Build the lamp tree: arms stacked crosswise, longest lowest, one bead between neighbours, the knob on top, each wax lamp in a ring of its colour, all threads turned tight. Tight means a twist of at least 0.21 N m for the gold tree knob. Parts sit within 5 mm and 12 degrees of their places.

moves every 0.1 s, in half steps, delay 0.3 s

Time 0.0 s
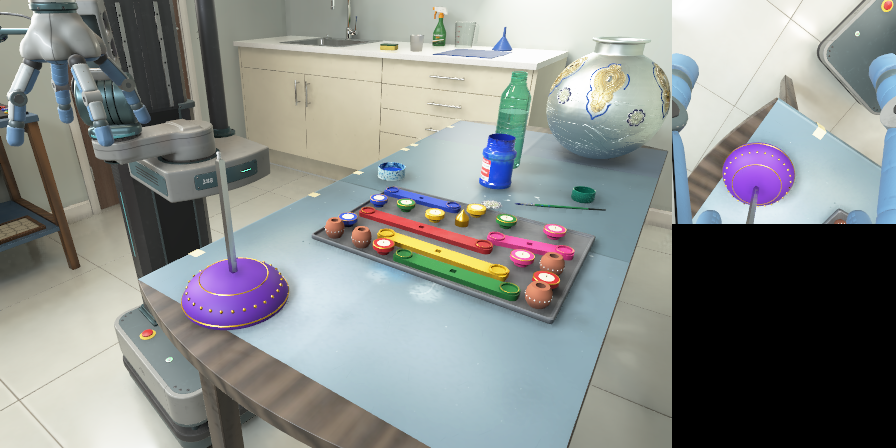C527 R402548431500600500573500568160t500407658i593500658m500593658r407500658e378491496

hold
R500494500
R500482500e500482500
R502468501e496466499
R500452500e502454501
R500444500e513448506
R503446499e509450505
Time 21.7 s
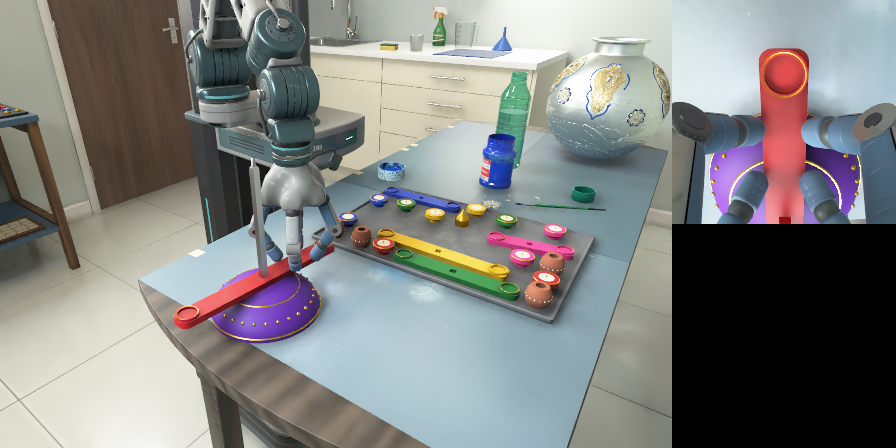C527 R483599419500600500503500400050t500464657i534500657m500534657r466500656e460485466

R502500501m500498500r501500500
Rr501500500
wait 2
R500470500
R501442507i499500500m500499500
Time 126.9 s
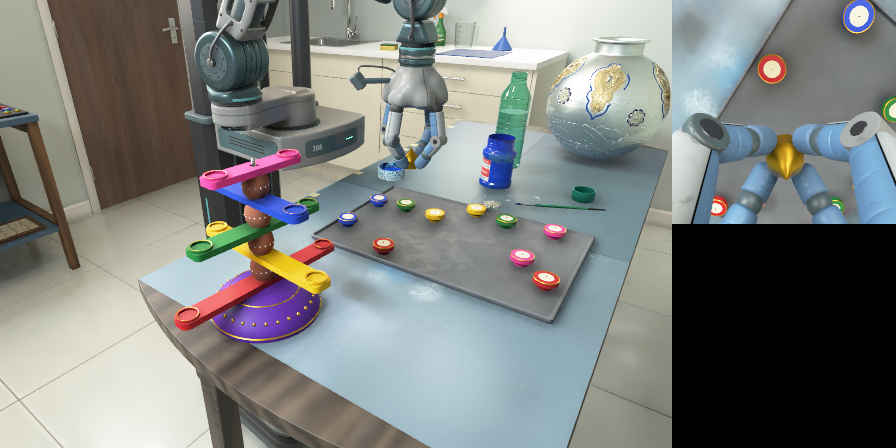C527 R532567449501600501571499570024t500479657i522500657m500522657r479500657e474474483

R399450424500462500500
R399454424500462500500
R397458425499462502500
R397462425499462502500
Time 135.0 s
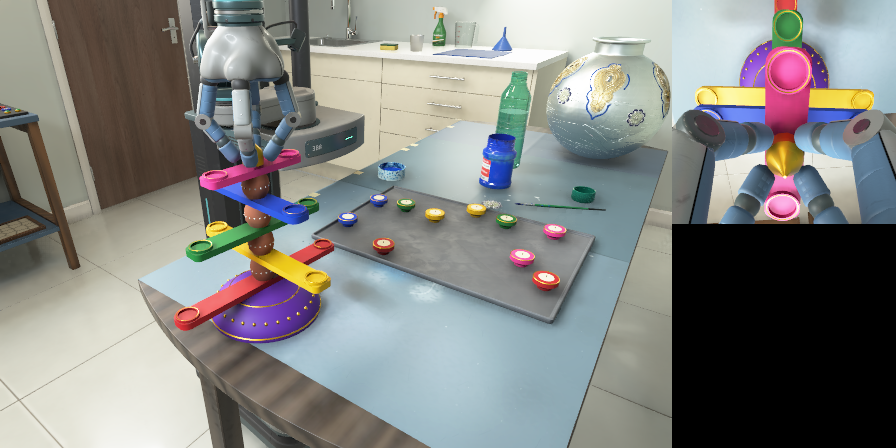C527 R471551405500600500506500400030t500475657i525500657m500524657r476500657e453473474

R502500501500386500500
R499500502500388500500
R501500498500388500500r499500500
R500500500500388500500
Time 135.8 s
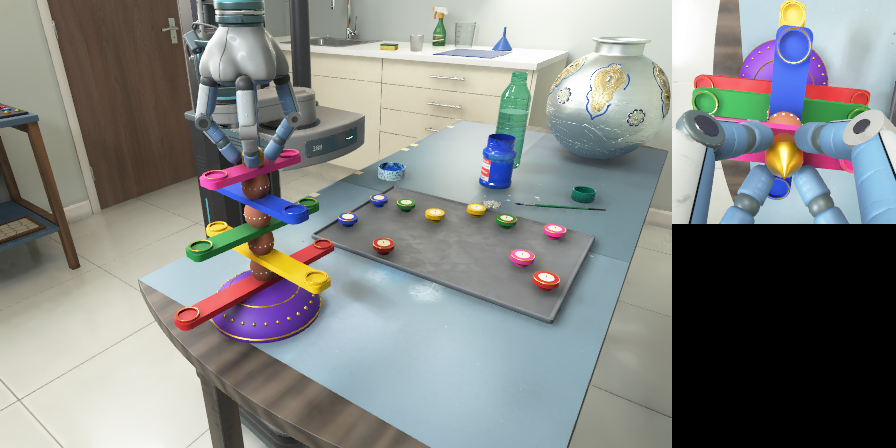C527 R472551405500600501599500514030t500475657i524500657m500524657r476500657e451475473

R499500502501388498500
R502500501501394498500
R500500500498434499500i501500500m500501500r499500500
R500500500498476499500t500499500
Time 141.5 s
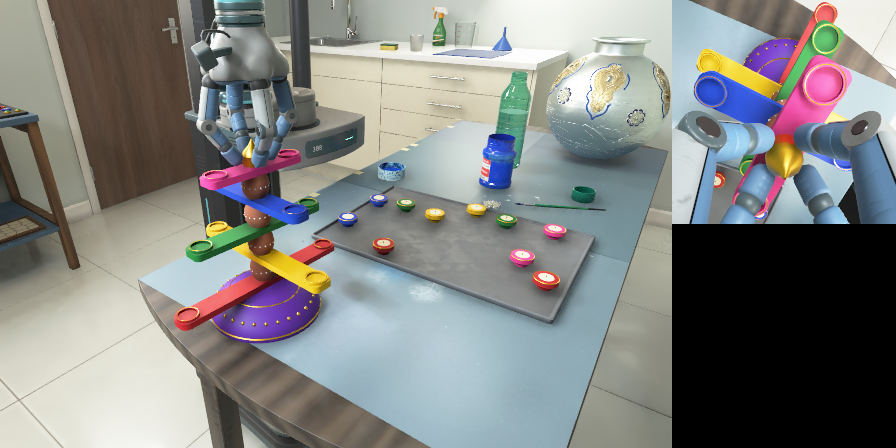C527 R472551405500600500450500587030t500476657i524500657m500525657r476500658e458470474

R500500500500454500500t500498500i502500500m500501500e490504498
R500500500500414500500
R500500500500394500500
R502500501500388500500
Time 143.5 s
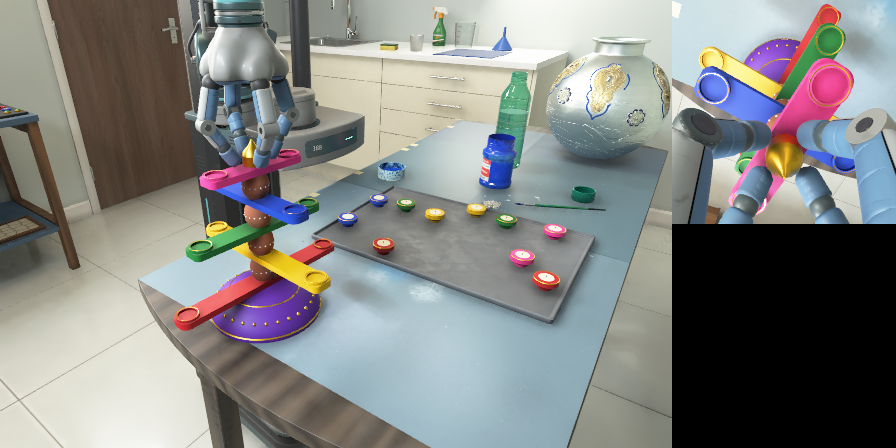C527 R472551405500600500562500421034t500473657i527500657m500527657r473500658e452474474

R502500501500388500500
R500500500500388500500e494510498
R500500500500388500500
R500500500500388500500
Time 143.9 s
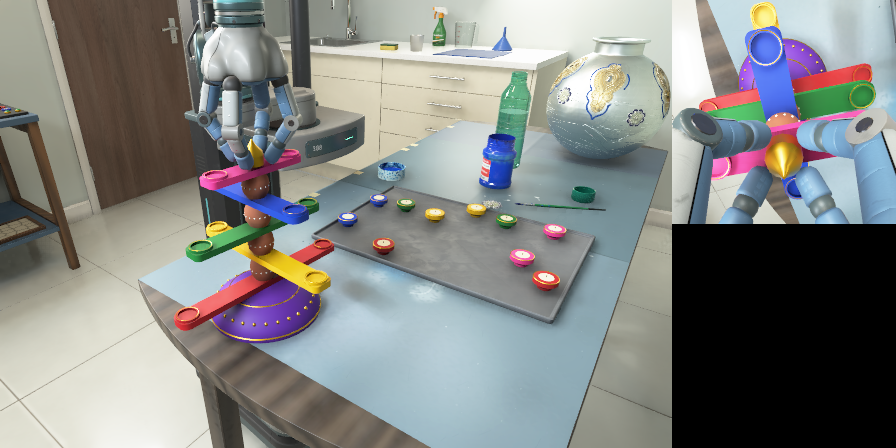C527 R471551405500600501600500492034t500473657i527500657m500527657r473500658e452474473

R500498500500388500500
R500500500500388500500
R500500500500388500500
R500500500500396500500
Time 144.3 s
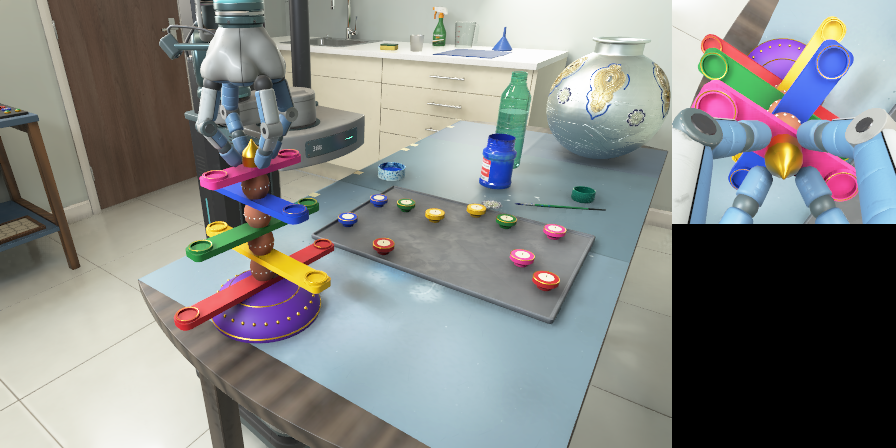C527 R472551405500600501574500567034t500473657i527500657m500527657r473500658e451476473

R500500500500434500500
hold
R500500500500496500500
hold
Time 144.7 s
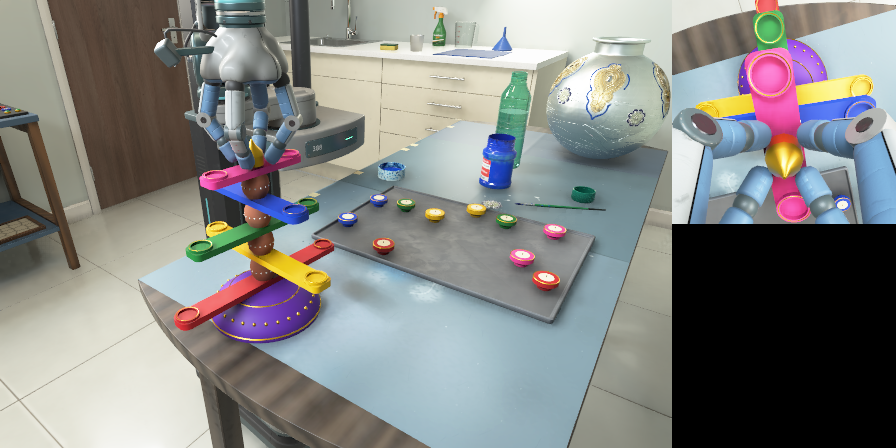C527 R472551405499600501514499599034t500473657i527500657m500527657r473500658e451476473

hold
Rt500504500i496500500m500496500r506500499
hold
Ri496500500m500496500r505500500
Rt500504500i495500500m500496500r499500500
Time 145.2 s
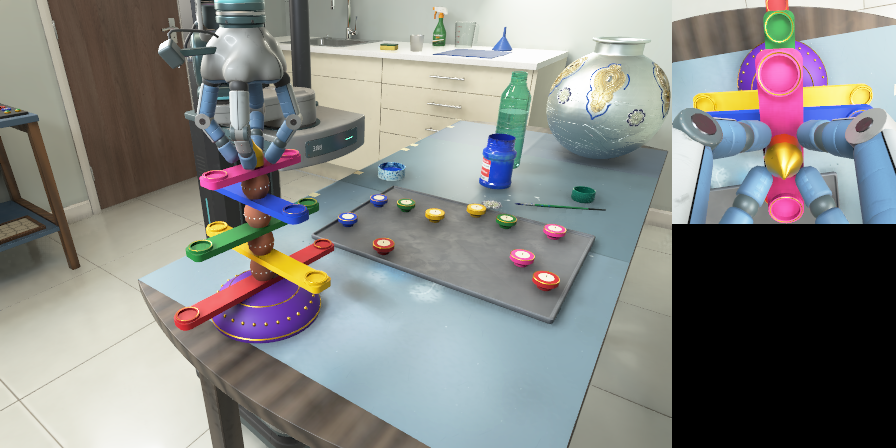C527 R471551405499600501502499600034t500473657i527500657m500527657r473500658e451476473

Rt500499500m500501500
Rt500503498i494500497m500493497r508500496
Rt500510495i485500492m500483492r519500492
Rt500515493i478500488m500476488r525500488
R500498500498524499500m500478488r523500488
R500498500498568499500e496504500
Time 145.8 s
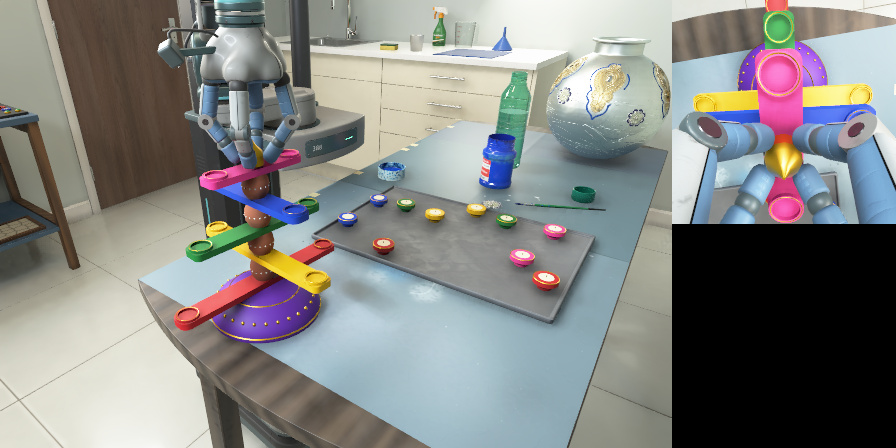C527 R471551405499600501502499600028t500477657i522500658m500524658r476500658e451476473

R500498500500600500500
R500498500500612500500t500515492i476500486m500476486r525500486
R500498500500614500500t500517491i473500484m500473484r528500484
R500498500500614500500t500519490i471500482m500470482r531500482
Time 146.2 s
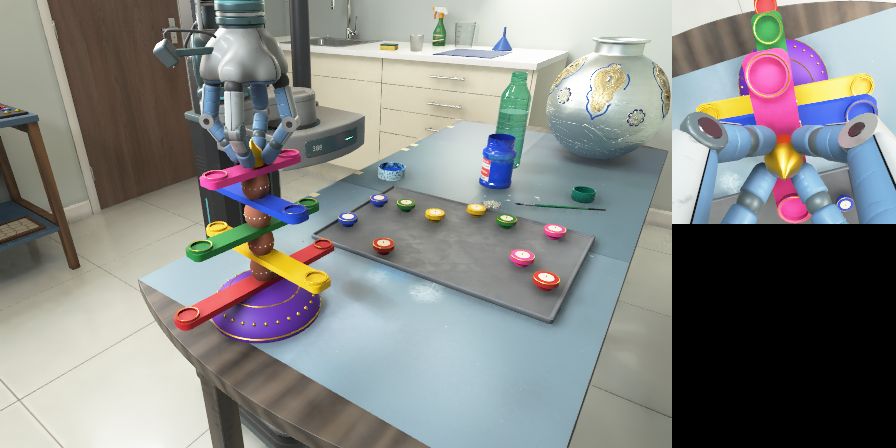C527 R471551405500600500515500599024t500479656i521500657m500521657r479500657e450476474

R500498500500612500500
R500498500500612500500
R500496500502612501500e501500498
R500496500502612501500
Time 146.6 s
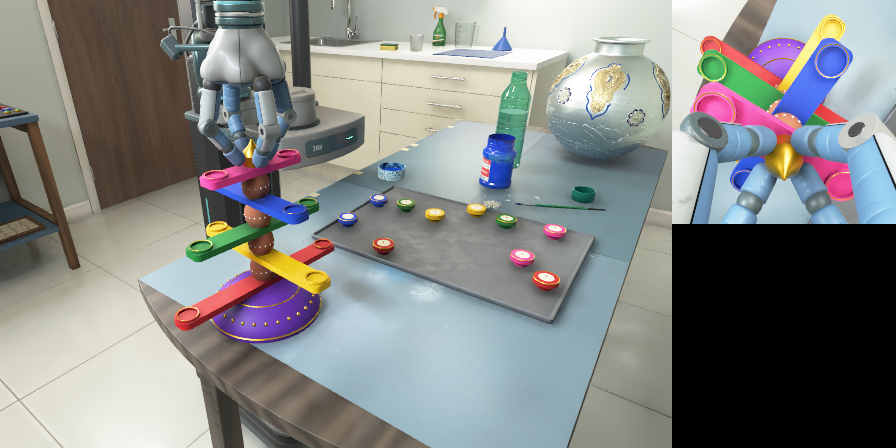C527 R471551405500600500582500557023t500479656i521500657m500521657r479500657e451475473

R500498500500612500500
R500498500500614500500
R500498500500614500500
R500498500502612501500e503500499
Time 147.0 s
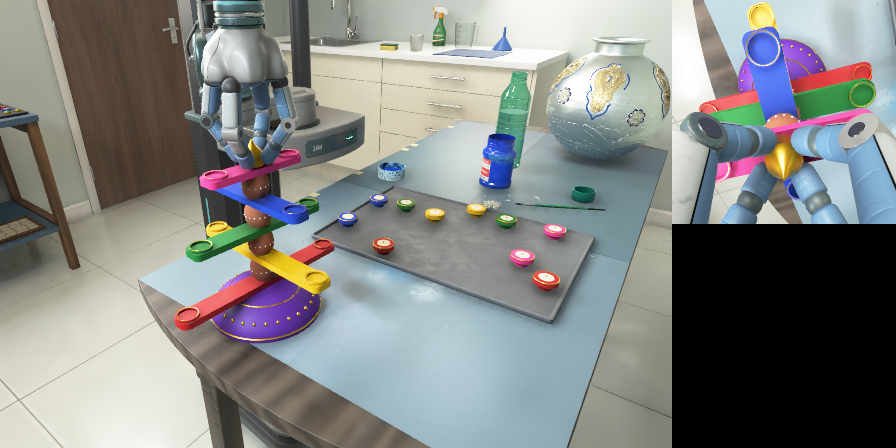C527 R471551405500600501595500469023t500479656i521500657m500521657r479500657e451474473

R500496500502612501500
R500496500500612500500
R500498500500612500500
R500498500500612500500
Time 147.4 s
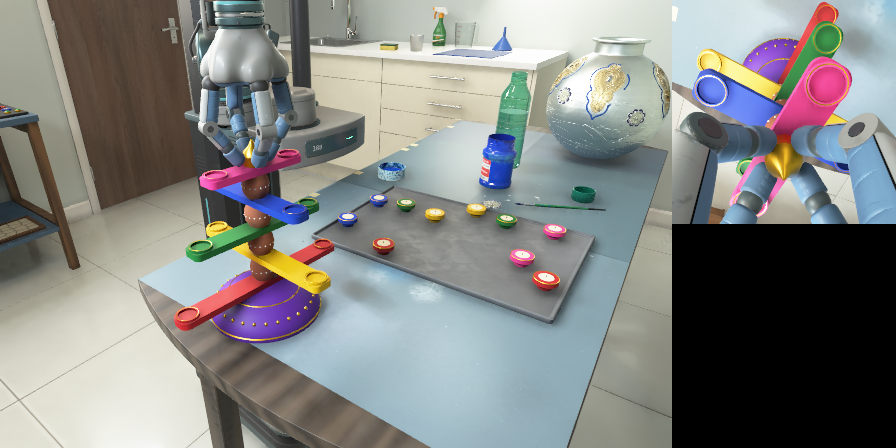C527 R472551405500600500542500409023t500479656i521500657m500521657r479500657e452473474

R500498500500612500500e502498501
R500496500500614500500
R500496500500614500500
R500498500500612500500
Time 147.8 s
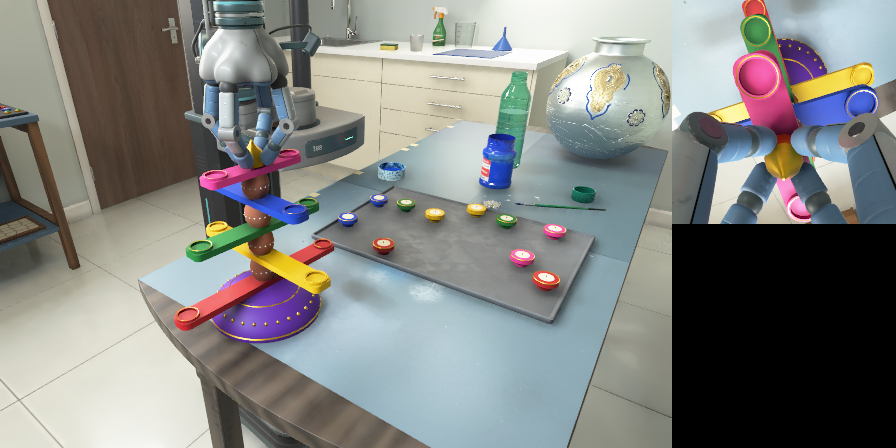C527 R471551405500600500462500407023t500479656i521500657m500521657r479500657e453472474

R500498500500612500500
R500496500500612500500e502498501
R500498500500612500500
R500498500500612500500
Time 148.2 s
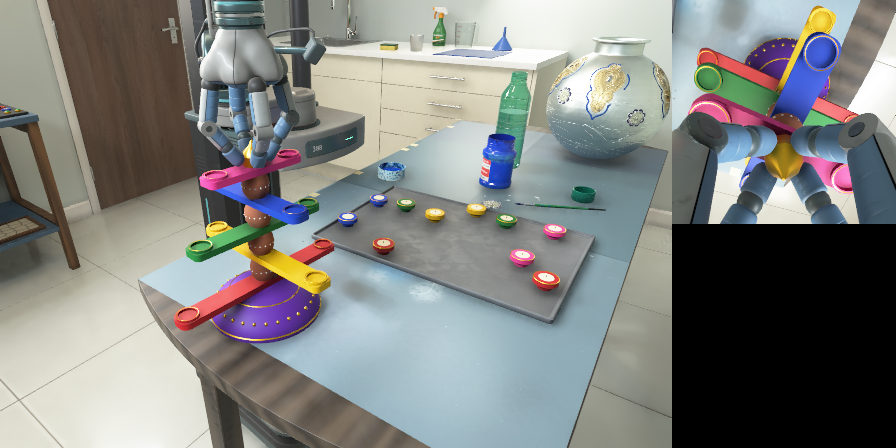C527 R472551405500600500410500456023t500479656i521500657m500521657r479500657e455472474

R500498500499614502500
R500496500499612502500
R500496500500588500500e502498501
R500496500500544500500
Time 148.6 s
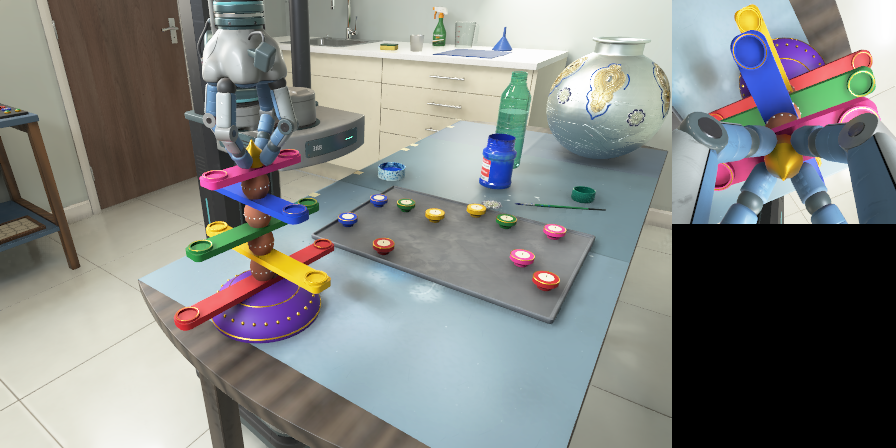C527 R471552405500600500410500545023t500479656i521500657m500521657r479500657e456471474

R500496500500512500500
Rt500516492i474500484m501473484r528500484
Rt500512494i479500488m501479488r522500488
Rm501479488
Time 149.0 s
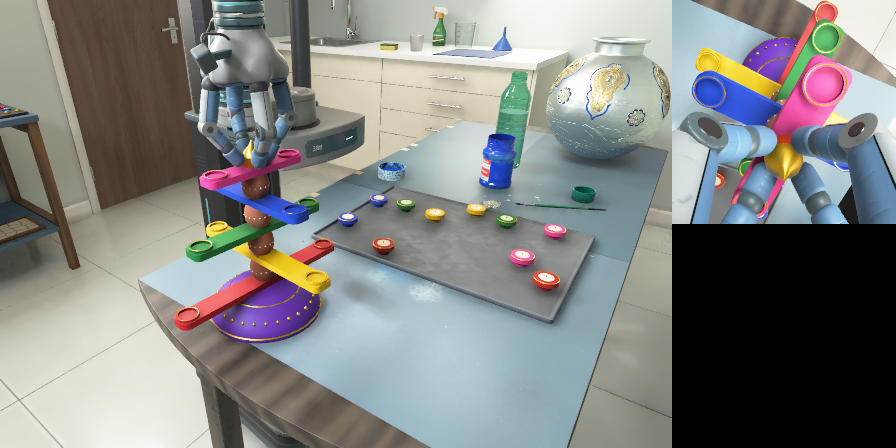C527 R471552405500600501451500587023t500479656i521500657m500521657r479500657e457470474

Rm501479488
Rm501479488
R500494500
hold
Rt500513494i478500487m501477487r524500487
Rt500515493i475500485m501474485r527500485
Rt500517491i472500482m501471482r530500482
Rt500514493i477500487m501477487r524500487
Rt500505498i492500496m500492496r508500496
Rt500499500i501500500m500501500r499500500
Rt500497500i503500500m500503500r497500500
hold
R499498502
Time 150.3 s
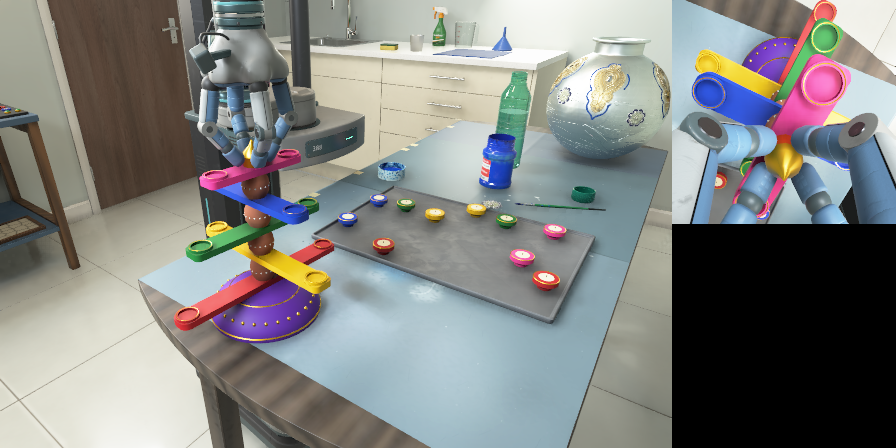C527 R471551405500600501452499588024t500479656i521500657m500522657r478500657e457470474

R499500502500492500500
R499500502500454500500
R500500500500414500500t500501500
R500500500500392500500t500500501i501500500m500501500r498500500
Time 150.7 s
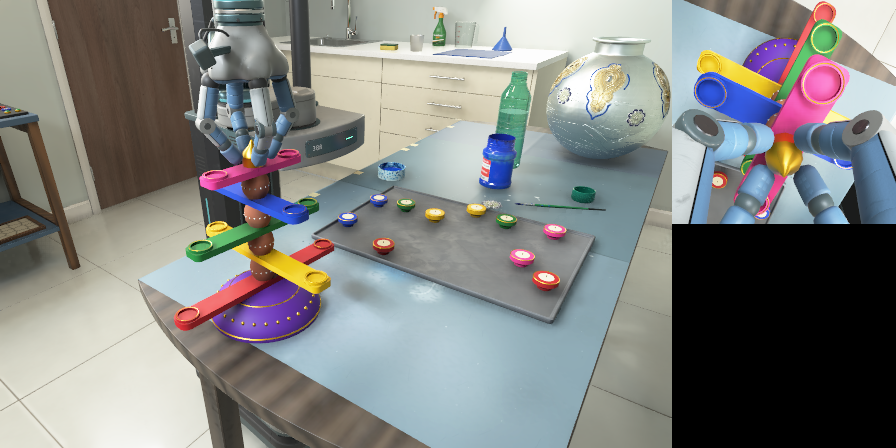C527 R471551405500600500452500588029t500476656i524500657m500524657r476500657e457470474

R500502500500388500500
R499500502500388500500t500499500i501500500
R500500500500386500500e487508499
R500500500500386500500
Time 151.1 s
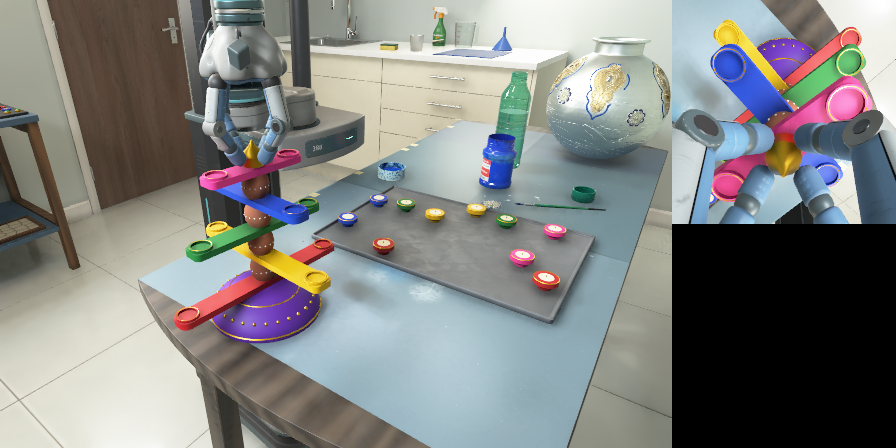C527 R471551405500600500420500560029t500476656i524500657m500524657r475500657e456471474

R499500502501388498500t500499500i501500500m500501500
R502498501501388498500
R500500500500388500500
R500500500500386500500t500499501i501500501
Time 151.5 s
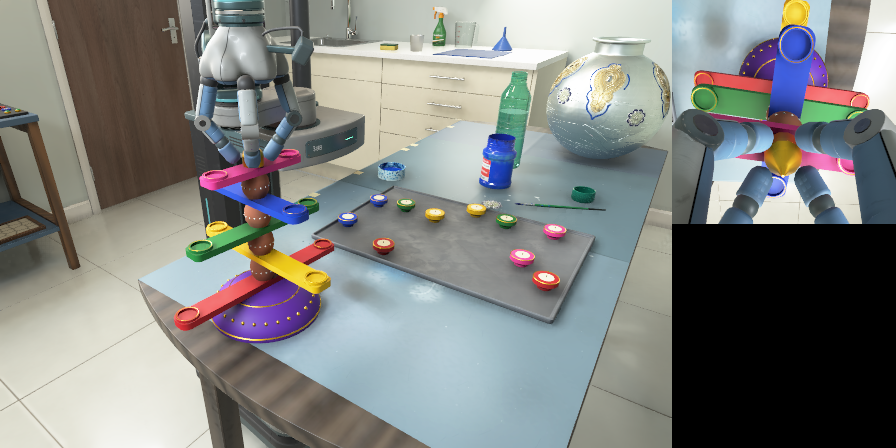C527 R471551405500600500404500472031t500475656i525500657m500525657r474500657e454472474

R500500500500386500500m500501501
R500500500500388500500e492508499
R500500500500388500500
R500500500500388500500
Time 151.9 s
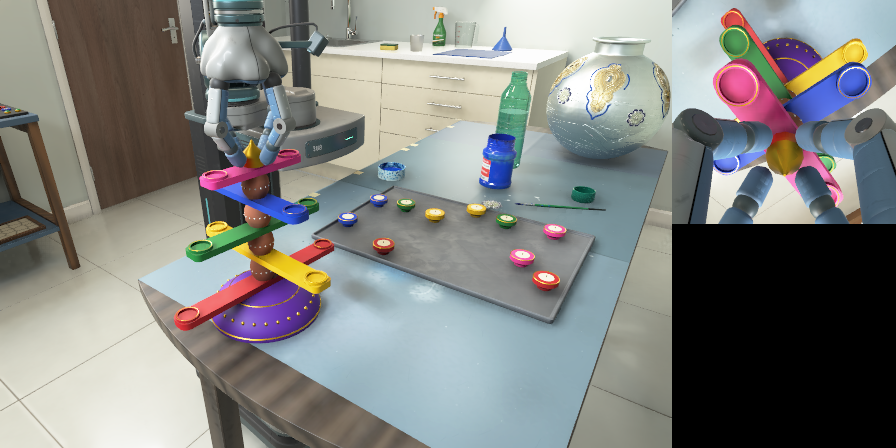C527 R471551405500600500446500416033t500474657i526500657m500526657r474500657e453472474

R500500500500388500500
R500500500500388500500
R500498500500386500500
R500500500500386500500
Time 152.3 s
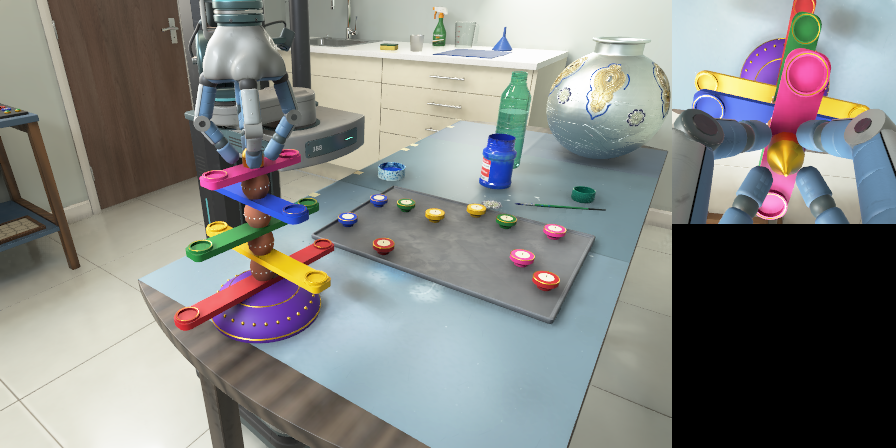C527 R471551405500600500535500406035t500473657i527500658m500527658r474500657e452473474

R500500500500388500500e493510497
R500500500500388500500
R500500500500388500500
R502500501500388500500
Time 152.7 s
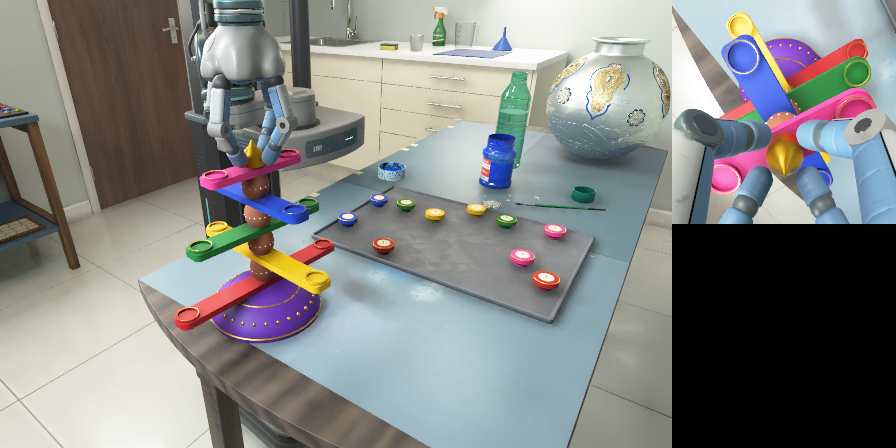C527 R471551405500600500593500463035t500474657i527500658m500527658r474500657e452474474

R502500501500388500500
R500500500500386500500
R500500500500386500500
R500500500500388500500e496508500
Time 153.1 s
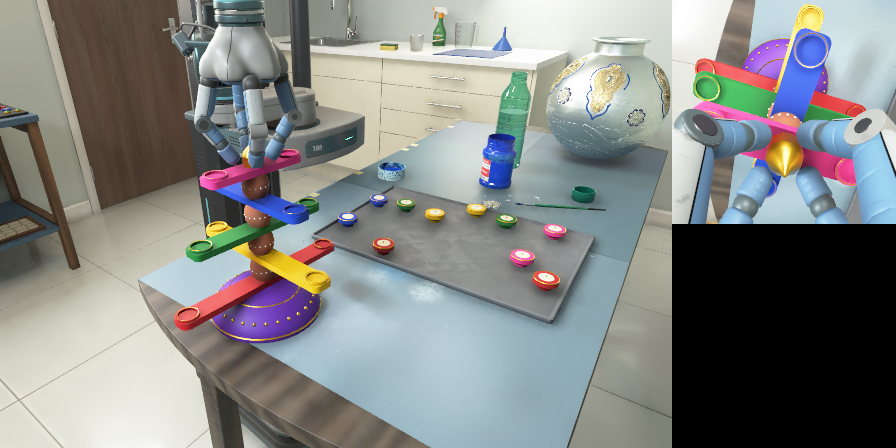C527 R471551405500600501591500542035t500474657i527500658m500527658r474500657e451475473

R500498500500396500500
R499500502500434500500
R501500498500474500500
R500500500
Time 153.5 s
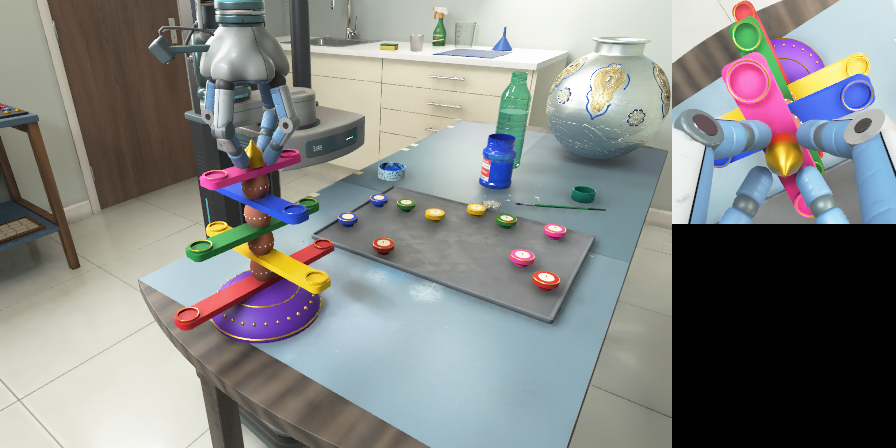C527 R471551405500600501530500595035t500474657i527500658m500527658r474500657e451476473

hold
hold
hold
hold
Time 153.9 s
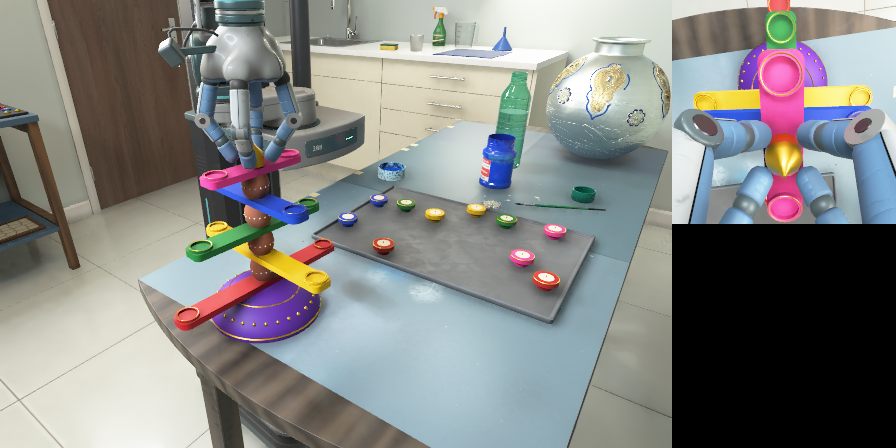C527 R471551405499600501500499600035t500474657i527500658m500527658r474500657e450476473

R500502500
hold
R500502500
hold
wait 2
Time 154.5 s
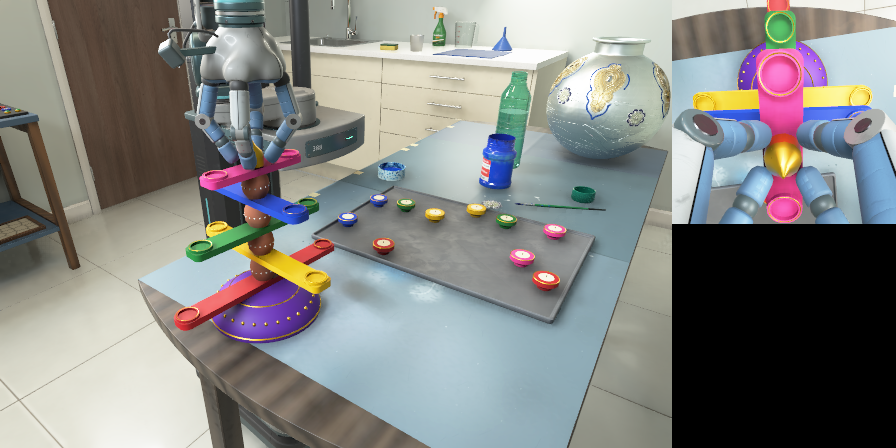C527 R471551405499600501501499600035t500474657i527500658m500527658r474500657e450476473

Rt500505500i494500500m500494500r504500500
hold
Rt500505500i494500500m500494500r504500500
Rt500500499i494500500r499500500
Rt500508496i488500494m500487494r511500495
Rt500516492i477500487m500476487r524500488
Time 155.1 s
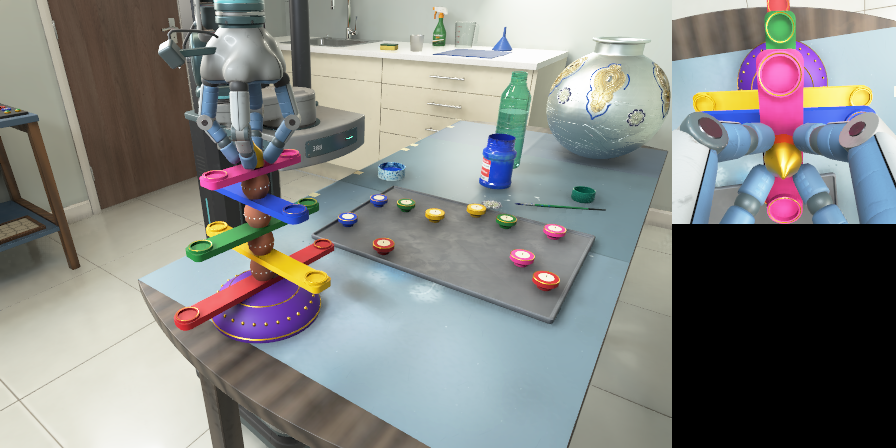C527 R471551405499600501501499600028t500477658i523500658m500524658r476500657e450476473

Rt500517492i476500486m500475486r525500487
Rt500515493i478500487m500477487r523500488
R502498501500524500500
R502498501500568500500i478500487m500476487
R502498501500600500500t500515492i477500486m500476486r524500487
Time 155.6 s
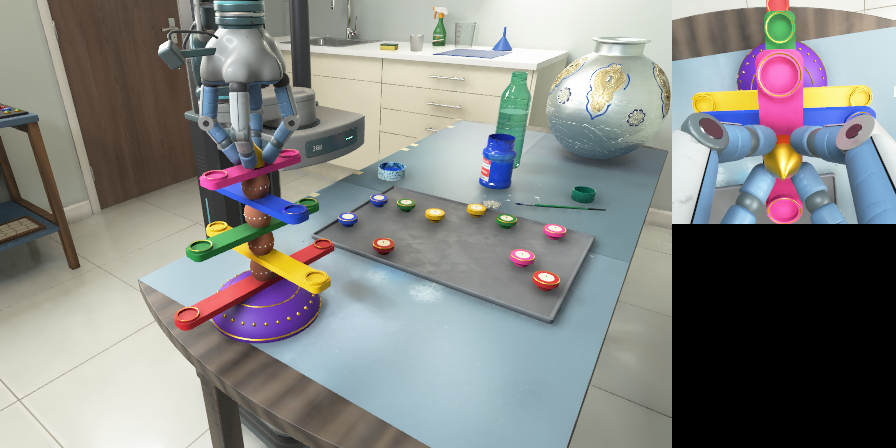C527 R471551405499600501501499600023t500479657i520500657m500521658r477500657e450476473

R500498500500610500500t500517491i474500484m500473484r526500485
R501498498500612500500t500519490i471500482m500470482r529500483
R501498498499614502500t500520489i470500480m500469480r531500481e502500501
R501498498499614502500i470500481r530500482
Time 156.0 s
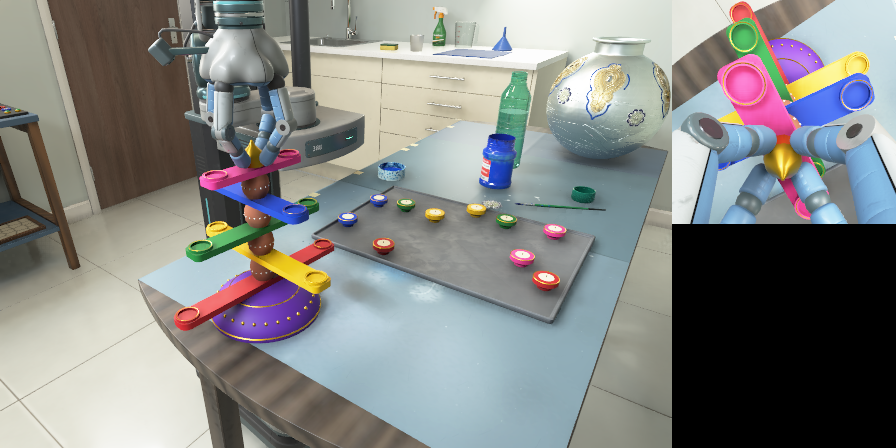C527 R471551405500600501541499591023t500479657i520500657m500521657r477500657e451476473

R501498498500614500500
R501498498500614500500
R499498497500612500500
R499498497500612500500
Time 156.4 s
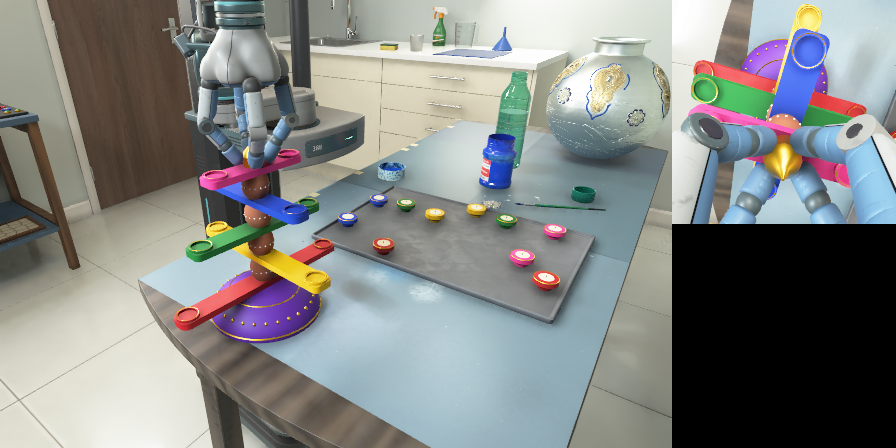C527 R471551406500600501598500522023t500479656i520500657m500521657r478500657e451475473

R498498499500614500500e500500500
R498498499500614500500
R498498499500612500500
R498498499502612501500
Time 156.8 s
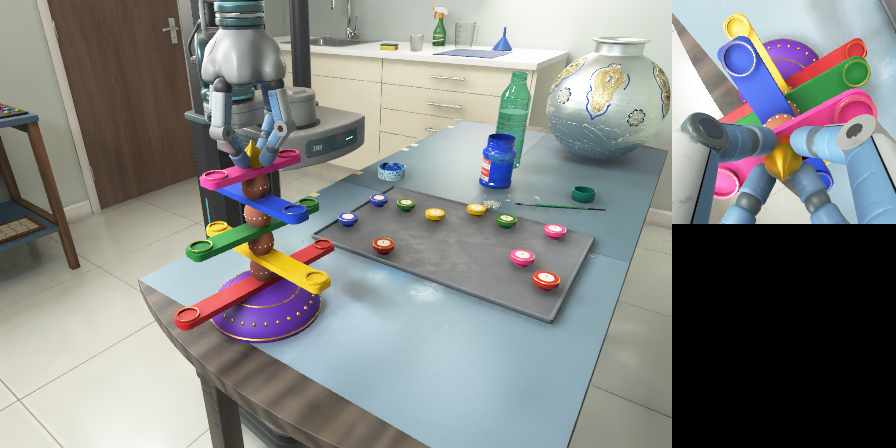C527 R472552406500600501588500452023t500479656i520500657m500521657r478500657e452474473

R498498499502614501500
R498498499500614500500e500498500
R497498501500614500500
R497498501500612500500
